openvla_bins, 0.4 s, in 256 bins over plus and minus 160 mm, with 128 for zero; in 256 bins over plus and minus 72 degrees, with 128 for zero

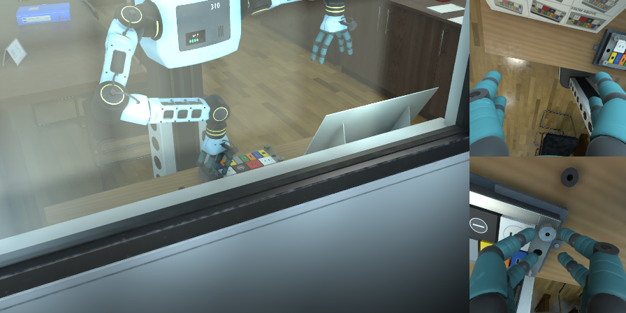R -62 44 1704, -4 83 56, -70 37 -60, 27, tips 19 -22 132, 19 21 131, -19 21 131, -19 -21 131. L 321 -338 1799, 3 86 51, -81 31 -50, 112, tips 19 66 131, 19 -66 131, -19 -66 131, -19 66 131. Base. Camera 966, -3 -86 -51

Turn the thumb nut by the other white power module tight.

126 133 118 126 54 85 61 128 128 128 128 128 128 128 128 128 128 128 128 128 128 128 128 128 128 255 128 128 128 128 128 128 128 128 128 128 128 128 128 128 128
